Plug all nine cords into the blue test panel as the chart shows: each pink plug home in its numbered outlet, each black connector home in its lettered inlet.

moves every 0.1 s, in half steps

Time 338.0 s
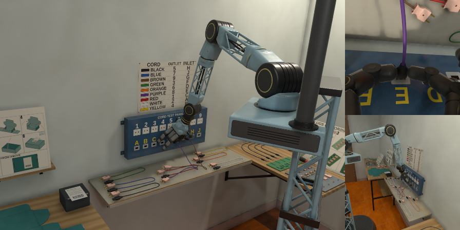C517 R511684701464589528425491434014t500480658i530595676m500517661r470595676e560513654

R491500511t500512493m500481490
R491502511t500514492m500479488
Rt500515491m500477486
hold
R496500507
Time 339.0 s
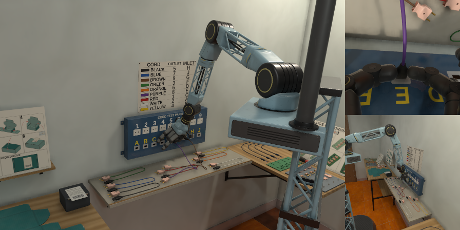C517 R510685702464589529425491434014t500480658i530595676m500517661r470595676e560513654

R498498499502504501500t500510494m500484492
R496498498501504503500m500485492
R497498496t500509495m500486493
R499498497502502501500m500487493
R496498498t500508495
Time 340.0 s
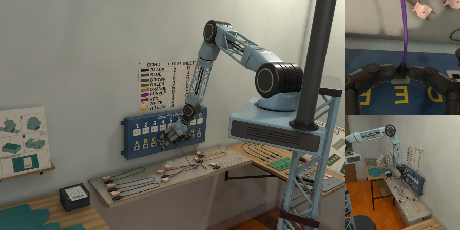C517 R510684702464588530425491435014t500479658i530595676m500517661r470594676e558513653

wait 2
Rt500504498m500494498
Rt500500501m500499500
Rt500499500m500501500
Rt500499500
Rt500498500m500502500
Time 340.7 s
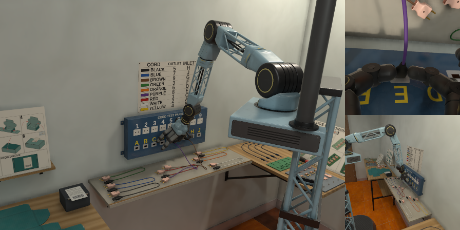C517 R509684702463588530425491434016t500478658i530595676m500518661r470594676e558513653

R493500508
Rt500496500m500504500
hold
Rt500498500m500502500
Rt500501500
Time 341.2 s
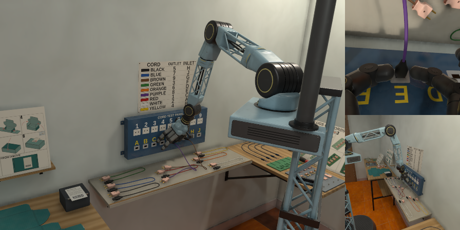C517 R509684702463588530426491433023t500475658i530595676m500521661r470594676e559513654

Rt500501500
hold
Rr500501500
hold
R495500502500508500500
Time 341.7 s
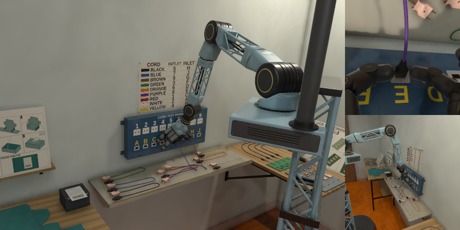C517 R509685702463588530426491433023t500476658i530595676m500522661r470595676e559513654

R498504492502508496500
R501506487503508495500
R505508482504508493500
R509504484504506493500r500499500
Ri500505497r500505498
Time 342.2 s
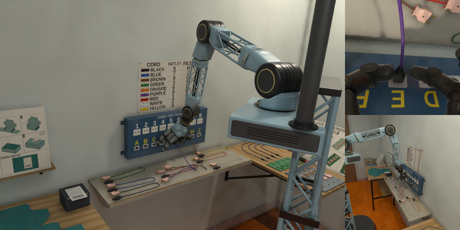C517 R510686699467588534423496436023t500476658i530595676m500522661r470595676e548512648

R503500499501502498500t500501500i500515492r500515492
R502502501i500520489m500500499r500517491
Rt500504500i500525483m500495499r500525483
Rt500505500m500494499
hold
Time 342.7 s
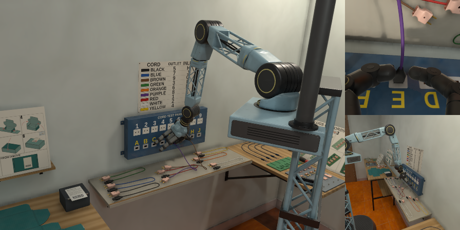C517 R510686699468588534422496437017t500478658i530620660m500518660r470621661e546512647

Rt500499500m500495500
Rm500495500
Rm500495500
Rm500495500
Rm500495500
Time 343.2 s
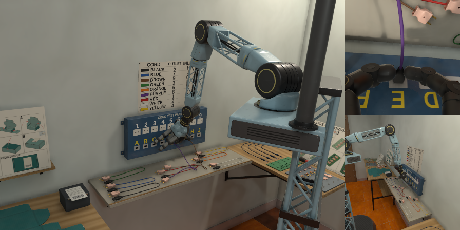C517 R510686699468588534422496437011t500478658i530624657m500511660r470625657e546512647

Rt500502500m500499500
Rt500506498i500498502m500495497r500499501
Rt500510495i500495505m500488492r500495504
Rt500514492i500493506m500481487r500491507
Ri500492506m500480486r500492507
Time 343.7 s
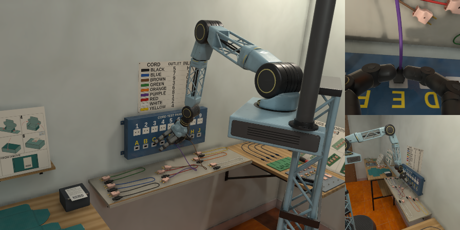C517 R511686699468588534422496437009t500478659i530621660m500511661r470620661e546512647

Rt500516492i500492506m500478486r500492506
Ri500492506r500492506
Ri500492505m500477485r500492506
R498498499t500516491i500492505m500476484r500492505
R498496499i500492505r500494504
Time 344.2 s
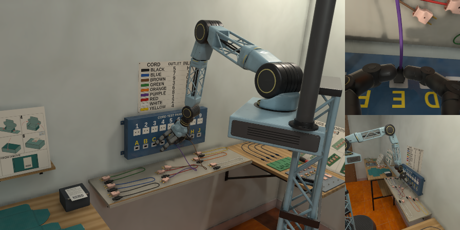C517 R511686699468588534422496437008t500479659i530608669m500511661r470609670e546512647

R496496503i500492505r500498501
R493496508i500492505r500497502
R491498513
R490498515
R486498517
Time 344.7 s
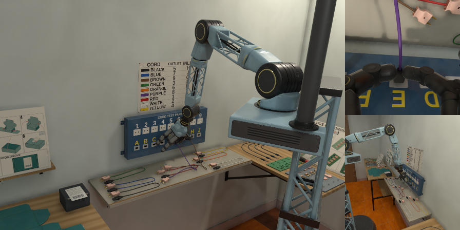C517 R511685699469589534422496437007t500479659i530599675m500510661r470603673e546512647

R484498521m500478485r500500499
R486500517
R488498518r500500499
R489498517r500496502
R491498511r500493503
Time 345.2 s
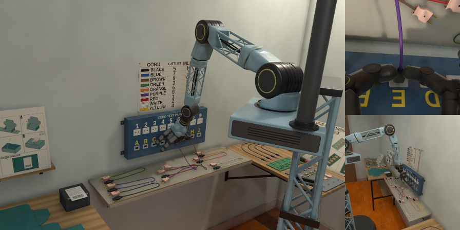C517 R510685700469589534422496438007t500480659i530598675m500510661r470602673e546512647

R492498510
hold
Rr500498501
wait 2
R495498509t500508496m500488493
R496498507t500501500m500499500r500501500
R497498505t500499500m500501500
hold
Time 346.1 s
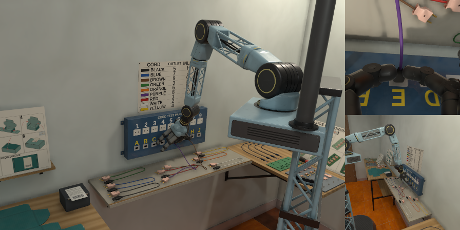C517 R510685700468588534422496437008t500479659i530598675m500510661r470596676e546512647

Rt500498500m500501500
R500496500m500501500
R504478493t500494500i500502499m500506500r500501499
R511458483t500493499i500514492m500511499r500514492
R528448463t500491500i500519487m500513499r500520488
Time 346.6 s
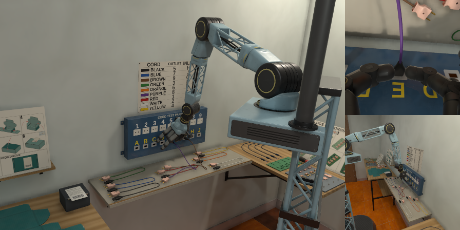C517 R511680699468588534422496437018t500475659i530602674m500516661r470599675e547507646

R540452444500498500500t500495499i500518488r500519488
R537464438500490500500t500499500i500510492m500505500r500515489e519454486
R529480443500480500500t500508500i500511490m500497500r500512491e532468500
R516494459498470499500t500510500m500495500
R500502475498464499500t500508500m500495500
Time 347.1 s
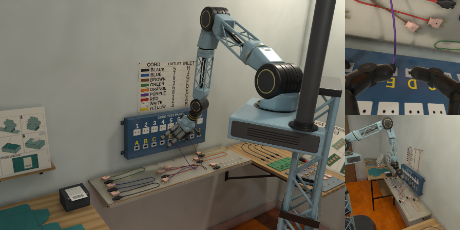C517 R519672684464588530432497427024t500475658i530618663m500522660r470624658e552497643

R494506483498462499500m500495500
R491508484498462499500t500502500m500495500
R490506485498462499500t500502500m500495500
R490508485498462499500t500503500m500495500
R493508484498462499500t500504500m500496500
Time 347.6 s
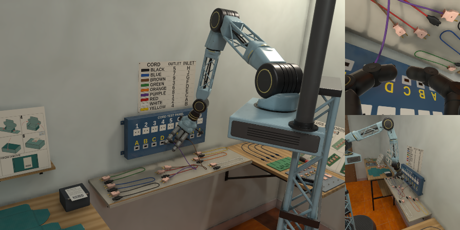C517 R516674679457589515461497408012t500480658i530619662m500515660r470625657e566499650

R492508486500464500500t500504500
R494504490500474500500t500505499e574522532
R495502493498482499500t500503498i500505496m500495498r500498502e568522526
R497502494497486501500t500501499i500506495m500499500r500499500e563522523
R498504492499488502500t500501499m500497499
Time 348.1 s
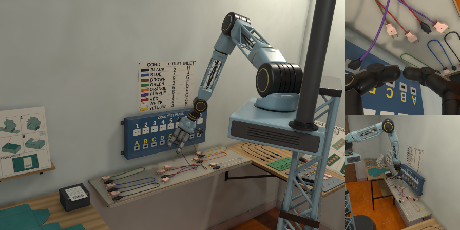C517 R514675677456590504483497401002t500485657i530621660m500510659r470624657e582504657

R497502494500488500500t500501501m500502501r500501499
R493504492500484500500r500505496
R495504493500480500500r500505496
R492504489500476500500
R488506484498472499500
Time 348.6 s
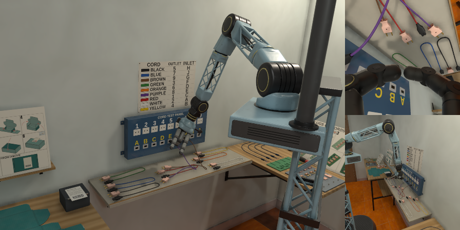C517 R513676674455589497500497400003t500486658i530624657m500512660r470625657e579505657

R493506484499468497500
R492506486501464498500
R489508483501462498500
R489508483501462498500
R489508483501464498500
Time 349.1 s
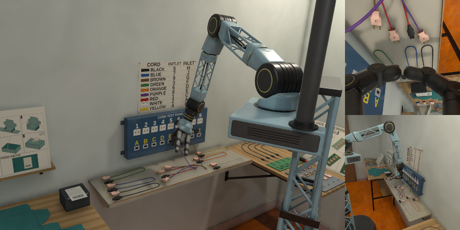C517 R510678670460590483533497406003t500486658i530625657m500512660r470623658e561506651

R488510484499464497500
R486512483499464497500e458518488
R486522483501464498500e466528495
R490538485500464500500e463544498
R493560487500472500500e466562504
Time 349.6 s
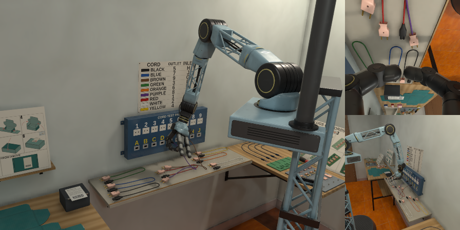C517 R508684665469590471563496422003t500486658i530625657m500512660r470623658e550513649

R493578492501484498500e477576512
R496588495501492498500
R498588499
R500576500502500501500t500497500m500503500
R500558500t500493500m500507500
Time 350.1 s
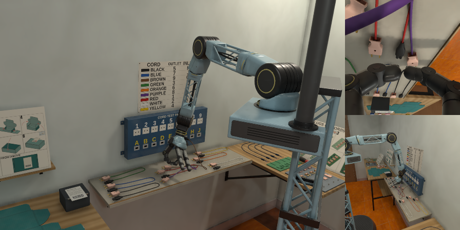C517 R507706664472590468570496428004t500486658i530625657m500513660r470623658e545533652

R500536500t500490500m500510500
R500516500t500489500m500510500
Rm500507500
Rm500504500
hold
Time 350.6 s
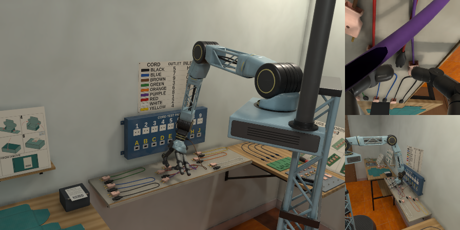C517 R507711664472591468569497428027t500474658i530625657m500524660r470623658e546538653

Rt500499500
R499502497
R491516491496500498500
R485532482494502494500
R483540481
R487540486497500496500e485540494
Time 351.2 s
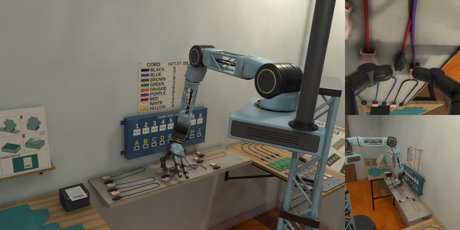C517 R504716661474590466569493428029t500473658i530625657m500525660r470623658e541544651

R495532493
R497526496
R499522497t500502501m500498500
Rt500505501m500495500
Rm500495500
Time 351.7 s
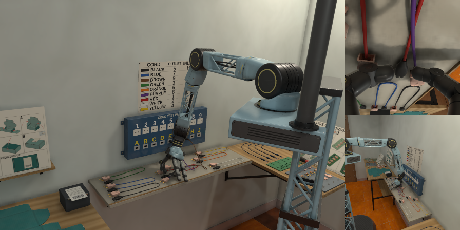C517 R503720661473591468569495428024t500476656i530625657m500523660r470623658e542547652

Rm500495500
Rt500503502m500495500
Rt500503502m500495500
Rt500504501m500495500
Rt500504501m500495500
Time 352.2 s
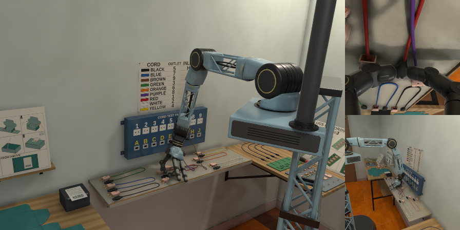C517 R503720662473591468568495427014t500479657i530625657m500516660r470623658e542547652

Rt500505501m500495500
Rm500495500
Rt500505501m500499500
hold
Rt500505500
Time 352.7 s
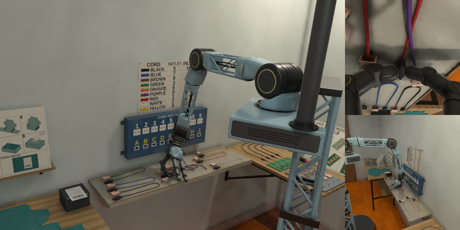C517 R503720662473591468569494427008t500482658i530625657m500514661r470623658e542547652

Rt500505500
R501516489493500496500
Rt500504501
Rt500503501
Rt500503502
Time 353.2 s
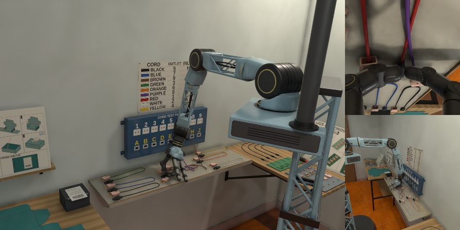C517 R504720661473591467568494427001t500489656i530625657m500513661r470623658e542548652

Rt500502502
Rt500501500i500499501m500491496r500499500
Rt500499501i500496503m500493497r500497502
hold
Ri500497503r500501499
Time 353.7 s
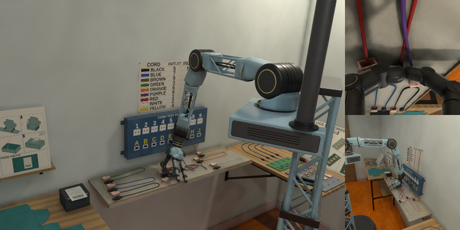C517 R504721661474590466568492427000t500492655i530621660m500511660r470617664e541548651

Ri500496503r500503497
R497508496
R497494496
R495476497i500498501
R496462498i500499501m500495498r500505496
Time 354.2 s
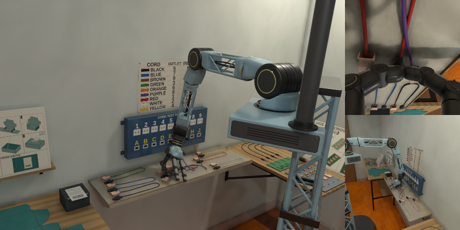C517 R503718660474590465568492427000t500490656i530616664m500510660r470614666e540546651

R501456498t500501500i500498501m500494497r500505496
R503462499t500502500i500498502r500504497
R500468500t500502499i500497502m500493496
R500482500t500503499i500497502m500492496r500502499
Ri500497502m500492495
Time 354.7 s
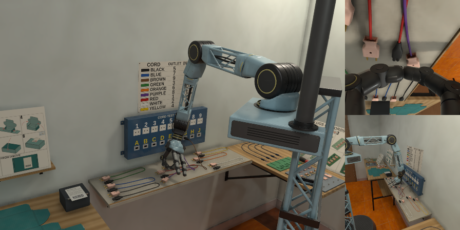C517 R503709660475590465568491428000t500491656i530613666m500509660r470617663e540537650

Rt500500501i500492505m500497498r500493505
Rt500499501m500499499
R500500500i500496503r500495504
Ri500501500r500498501
Ri500503498r500501499
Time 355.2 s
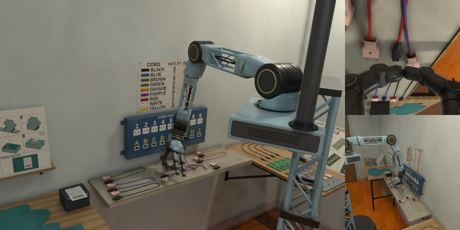C517 R504710660475590465568491428000t500490657i530608670m500510660r470611668e540538650

Rr500503498
Rt500495501i500505496m500502499r500506495
Rt500488501i500511492m500510500r500509493
Rt500483503i500515489m500515500r500509492
Rt500486502r500511490
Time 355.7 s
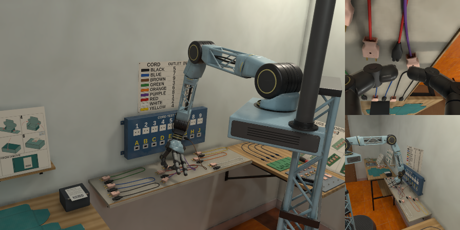C517 R504710660475590465568491428018t500478658i530621660m500520660r470619662e540538650

Rt500492500
Rr500505496
Rr500505496
Rr500505496
Rr500502498
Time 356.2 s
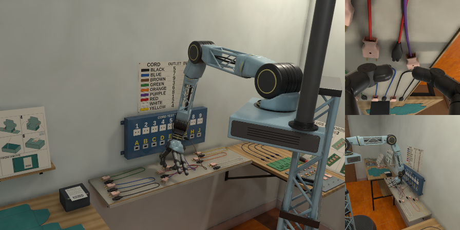C517 R504710660475590465568491428029t500473658i530625657m500525660r470624658e540538650

hold
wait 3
R500502500
R495520504
R490540506498500499500e493546501
R488546505e495552502
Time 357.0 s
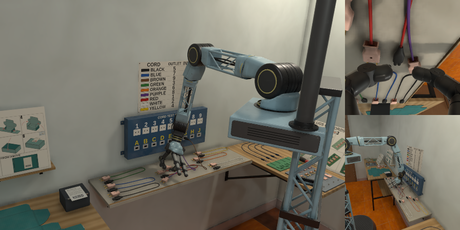C517 R503714661475590464568490428029t500473658i530625657m500525660r470625657e539542650

R491542504499500497500e492546498
R496536503
R500528500
R504528497t500497503
R504526497496502498500
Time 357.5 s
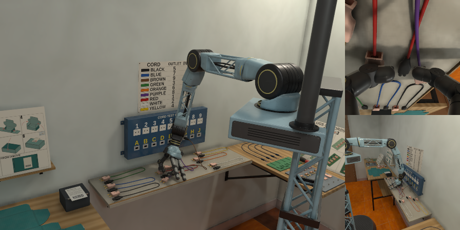C517 R501720662475591466569492428025t500476654i530625657m500525660r470625657e539548650

R505524496t500495506
Rt500493507
R505520496
R505504496t500492508
R506486497t500491509
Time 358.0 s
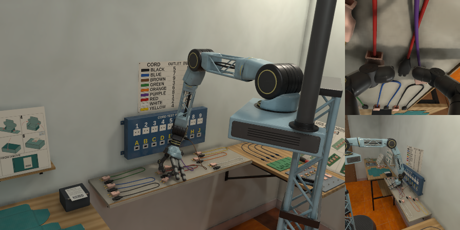C517 R501719662474591467568493427026t500475656i530625657m500525660r470625657e539547650

R507482499491512495500t500491507
R510486503491524495500t500494504
R515494506493530496500t500502498
R517498507493532496500t500504496
R515502506493534496500t500505496
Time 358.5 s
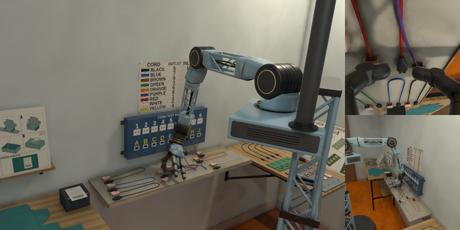C517 R504717663470590467551486415032t500470660i530625657m500525660r470625657e542545652

R513504505495532497500
R511512501496522498500
R506522501498510499500e512516507
R500524500500500500500e503522506
R496520498502490501500e496520498
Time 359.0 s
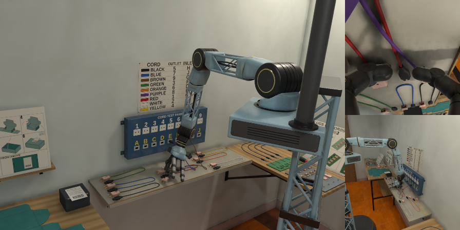C517 R506720663467589470537483409029t500473658i530625657m500525660r470625657e546547654

R489512494502480501500e481516489
R485506490502470501500
R480506487502464501500
R483506486502466501500
R484504487500470500500
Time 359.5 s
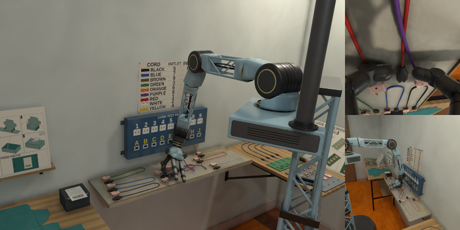C517 R503722662473590465559486420028t500473658i530625657m500525660r470625657e539550650

R488504489500474500500
R492504493500484500500
hold
Rt500499501
hold
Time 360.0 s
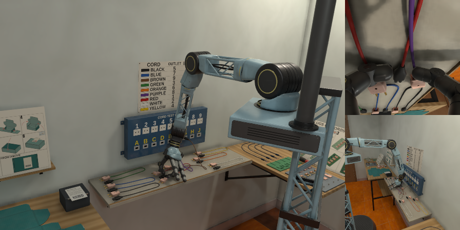C517 R502722661477590463568487427028t500473658i530625657m500525660r470625657e536551649

R497504496
R492504493
R487504491
R483504489t500498501
R483504489
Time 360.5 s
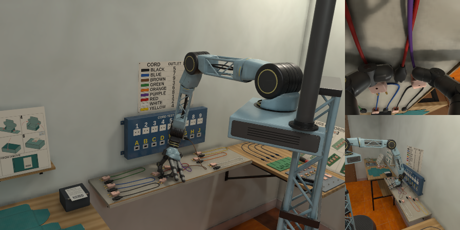C517 R500722659477590463568487427028t500474657i530625657m500525660r470625657e535551648

hold
hold
R497504496
hold
hold
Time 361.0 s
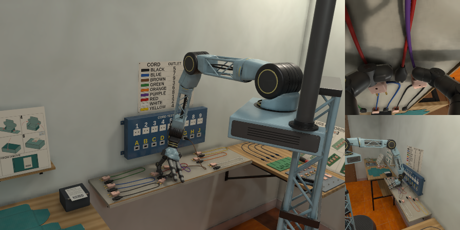C517 R498722659477590463568487427028t500473657i530625657m500525660r470625657e534551647

R496502495498506499500t500498502
R495502493497512501500
R495504493499512502500
R497504494499512502500t500498501e518502512
hold
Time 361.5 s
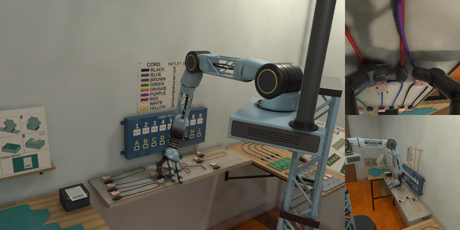C517 R497722658472590465561488421029t500473658i530625657m500525660r470625657e537550649

hold
hold
hold
R493504492496492498500
R488504489495486497500
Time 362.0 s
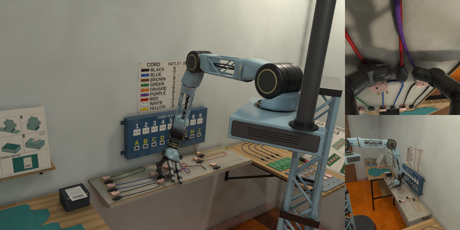C517 R497722657473589464562488422029t500472658i530625657m500525660r470625657e537550649

R488504489496488498500
hold
hold
hold
Rt500503501m500497500
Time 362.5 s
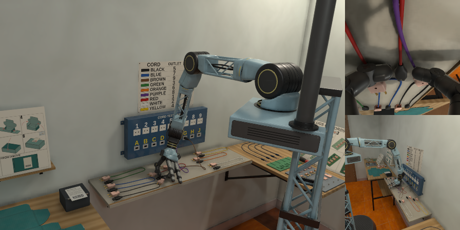C517 R496722656475589462565487425029t500472658i530625657m500525660r470625657e535551648

Rt500505500m500495500
hold
Rt500504500m500495500
Rt500504500m500495500
Rm500495500
